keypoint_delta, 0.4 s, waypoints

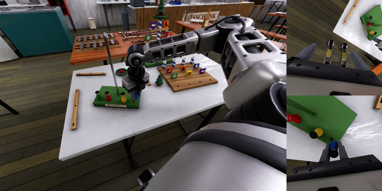R -36 371 369, -6 100 7, 76 0 65, 24. L -306 93 120, 0 100 0, 79 0 61, 110. Base. Head -38 45. Camera 448, 0 71 71, 100 0 0

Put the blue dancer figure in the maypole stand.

R485519506510500504496500492 L500500500 B500500500 E501499
